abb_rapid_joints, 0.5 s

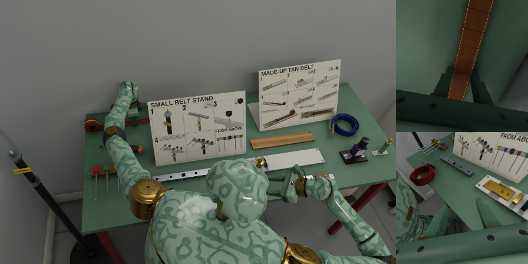R joints 61 61 -54 129 -87 61 -55, 387 -91 141, -2 85 -53, 100 2 0, 52. L joints 84 59 -74 43 -129 103 79, 526 608 13, -1 0 -100, 78 62 0, 35. Torso joints 276. Base. Camera -253 -62 1188, 57 24 -79, 42 -91 3
T_ROB_R: MoveAbsJ [61.4,60.8,-54.4,129.0,-87.2,61.0,-55.1], vmax, fine, tool0;
T_ROB_R: g_MoveTo 52.3;
T_ROB_L: MoveAbsJ [83.6,59.0,-74.0,42.7,-129.5,103.0,78.9], vmax, fine, tool0;
T_ROB_L: g_MoveTo 35.0;
Set_torso [275.8];
Set_base [0.0,0.0,0.0];

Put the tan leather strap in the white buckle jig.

T_ROB_L: MoveAbsJ [86.2,60.4,-75.0,44.2,-130.6,105.8,77.8], vmax, fine, tool0;
T_ROB_L: g_MoveTo 25.1;
